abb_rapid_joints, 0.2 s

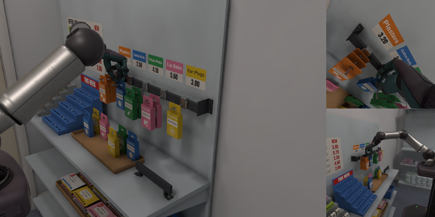R joints 5 56 78 75 -98 83 63, 621 262 288, 8 -27 -96, 100 4 7, 7, tips 15 36 124, 24 58 125, 6 58 125, -10 41 64, -22 40 58. Torso joints 681. Base. Camera -1 -759 642, 60 71 -37, 77 -64 1
MoveAbsJ [4.7,55.9,77.8,75.2,-97.7,83.4,62.6], vmax, fine, tool0;
g_MoveTo 7.3;
Set_thumb [15.1,35.9,124.0];
Set_index [24.2,58.2,125.0];
Set_middle [5.9,58.1,124.7];
Set_ring [-9.9,40.8,64.1];
Set_little [-21.7,39.8,58.0];
Set_torso [680.8];
Set_base [0.0,0.0,0.0];

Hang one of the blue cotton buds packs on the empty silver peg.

MoveAbsJ [4.8,54.2,78.6,74.6,-96.2,84.4,61.3], vmax, fine, tool0;
g_MoveTo 13.7;
Set_thumb [15.1,32.9,124.0];
Set_index [24.2,61.2,125.0];
Set_middle [6.9,63.2,125.7];
Set_ring [-9.9,40.8,64.3];
Set_little [-20.7,38.8,59.0];
